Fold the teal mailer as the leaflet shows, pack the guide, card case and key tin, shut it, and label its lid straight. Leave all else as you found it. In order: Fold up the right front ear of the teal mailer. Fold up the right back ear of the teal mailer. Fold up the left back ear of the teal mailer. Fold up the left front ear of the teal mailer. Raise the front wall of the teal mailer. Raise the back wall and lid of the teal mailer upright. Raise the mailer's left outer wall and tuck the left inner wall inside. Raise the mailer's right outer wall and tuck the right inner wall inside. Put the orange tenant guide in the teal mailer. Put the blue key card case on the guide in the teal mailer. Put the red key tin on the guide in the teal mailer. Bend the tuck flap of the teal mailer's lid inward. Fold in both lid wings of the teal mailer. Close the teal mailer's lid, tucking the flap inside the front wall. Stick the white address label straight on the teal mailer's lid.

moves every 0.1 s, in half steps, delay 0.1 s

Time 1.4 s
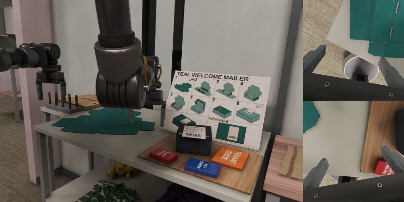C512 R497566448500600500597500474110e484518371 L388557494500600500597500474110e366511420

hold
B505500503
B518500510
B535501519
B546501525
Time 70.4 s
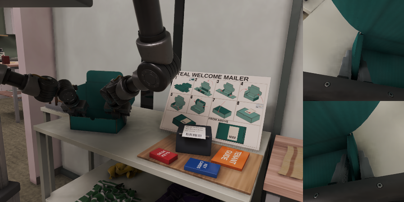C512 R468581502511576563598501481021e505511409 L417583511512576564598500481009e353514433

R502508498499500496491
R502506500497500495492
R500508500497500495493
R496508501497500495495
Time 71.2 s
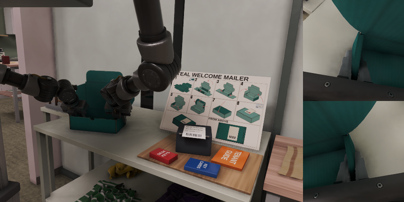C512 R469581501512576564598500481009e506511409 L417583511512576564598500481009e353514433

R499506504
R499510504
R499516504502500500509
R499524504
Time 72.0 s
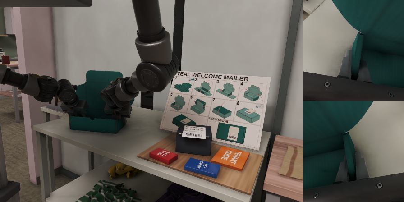C512 R468583501512576564598500481010e505511410 L417583511512576564598500481009e353514433

R500536502
R501536504
hold
hold
R501504506500500500500 L501504506
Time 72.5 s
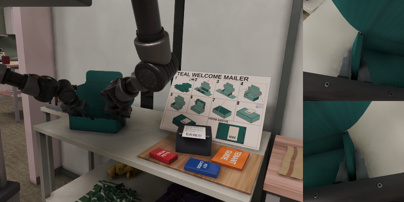C512 R468583501512577563598500481010e504512410 L417583511512576564598500482009e353514433

hold
hold
hold
R500504502
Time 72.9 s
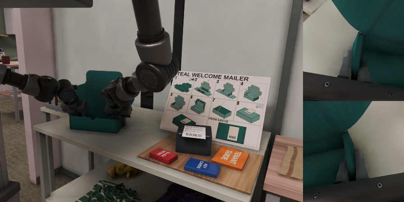C512 R468583502512577562598500481010e504512409 L417583512512576564598500482009e353514433

R500500502500500500500 L500500502
hold
hold
hold
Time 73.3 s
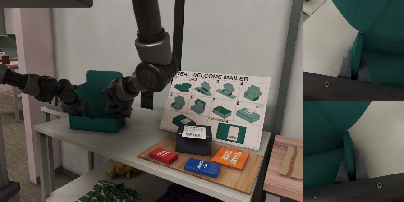C512 R468583502512578562598500481010e504512410 L417583512512576564598500482009e353514433

hold
R500500500500500500540 L500500498500500500525
R500500500500500500540
R500500500502500500540
R500500500502500498540
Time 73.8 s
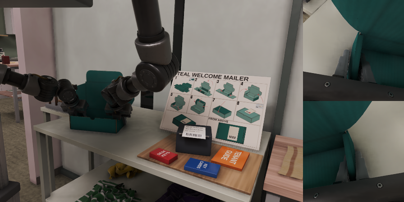C512 R468583502511578562598501481024e504512409 L417582512512576564598500482033e353514433

R500502500500500498540 L500504500
R500504500500500500540
R500502500500500500537
R500502500
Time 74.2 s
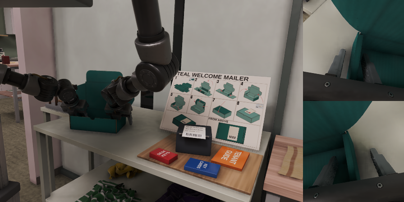C512 R468583502511578562598501481075e504512410 L417583512512576563598500482034e353514433

hold
hold
R500492502506500499500 L500486500
R500470502511502498500 L498450500
R500436500 L496410499504504501500
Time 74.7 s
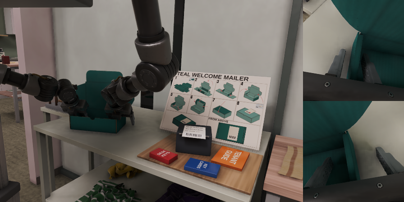C512 R468583502512577562598500481090e504512409 L417582512512576563598500481034e353514433

R500396500 L488386500506508503500
R517386487 L480394496504520509500
R550414458498504502500e576488465 L473428491504540521500
R584454428495508503500 L468464486502558531500
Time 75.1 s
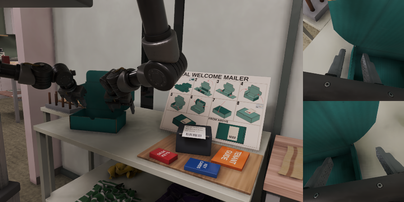C512 R469566501513575565598500480090e512510408 L415563512514575564597503476034e343513434

R604482409493512505500 L466484484502566535500e436482506
R612494403493512505500 L465488481501568537500
R612498401491512504500 L461488479503568537500
R612500403491510504500 L459490478501568537500
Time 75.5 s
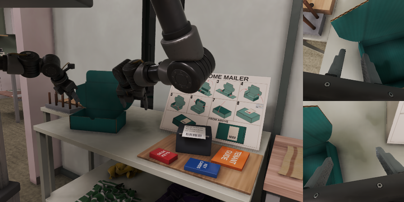C512 R489560483515578561596502473090e531509387 L408558508523579557572526436034e329508436

R609500404491512504500e552484383 L459490480502566535500
R609498404493512505500 L461490481501566537500
R609498404493512505500 L461492481501566537500
R612500403491512504500 L461492481501568537500
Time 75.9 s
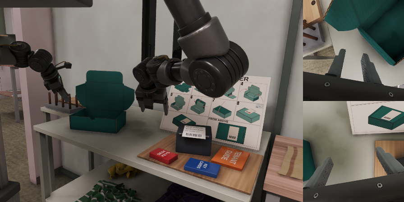C512 R510559465517582555594504466090e540505365 L400556504527584548530540413034e322502441

R612500403491512504500e562440418 L457492480499568536500
R610498402491512504500e570422428 L464492483500556531500
R608498402491512504500e574410432 L479496490499532518500
R607498404491512504500
